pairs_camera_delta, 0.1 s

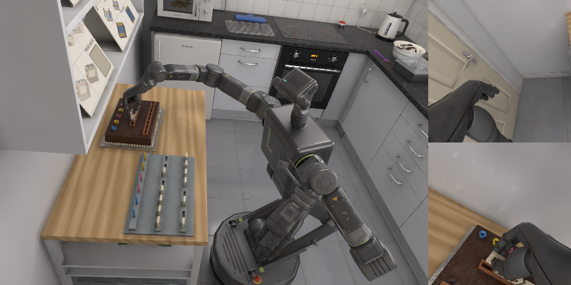R -377 -144 1427, -15 87 46, -99 -10 -12, 3, tips 15 38 124, 23 57 125, 6 55 126, -10 42 56, -22 42 51. L 159 267 871, -13 75 65, 74 -36 56, 96, tips 15 12 123, 21 -106 124, 4 -106 125, -13 -107 122, -28 -104 102. Base. Camera 999, 12 -76 -64

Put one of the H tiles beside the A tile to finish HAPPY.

R: position x=-2 y=+18 z=+15 rotation rx=+0.0 ry=-1.3 rz=-0.1 grip=-3 thumb thumb_x=+1 thumb_y=+14 thumb_z=-5 index index_x=-1 index_y=-7 index_z=-3 middle middle_x=-1 middle_y=-8 middle_z=-4 ring ring_x=+0 ring_y=+1 ring_z=+0 little little_x=+1 little_y=-1 little_z=+1 | L: position x=+0 y=+0 z=+0 | base forward=+0 left=+0 turn_left=+0.0
